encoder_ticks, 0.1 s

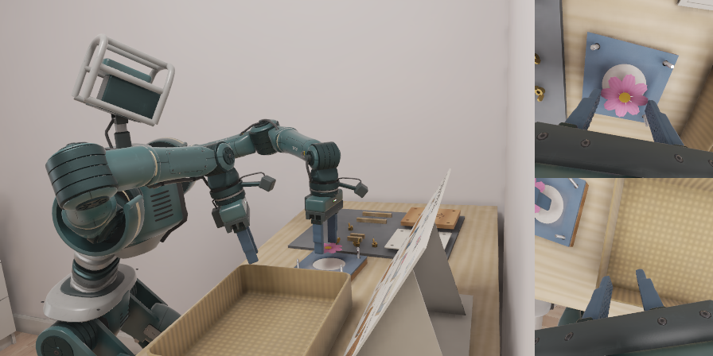R joints 139 56 -121 133 -77 74 61, 363 -199 117, 25 4 -97, 17 -98 0, 36. L joints 104 2 -102 65 -71 87 39, 507 -33 70, -4 1 -100, -37 -93 1, 66. Torso joints 246. Base. Camera 563 -1142 493, -16 96 -22, 99 14 -9
3625,2687,668,3563,1173,2889,2737,36,3232,2067,891,2784,1242,3043,2491,66,246,0,0,2048

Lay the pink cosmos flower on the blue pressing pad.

3625,2686,668,3563,1173,2889,2737,36,3219,2073,882,2800,1226,3020,2500,65,246,0,0,2048
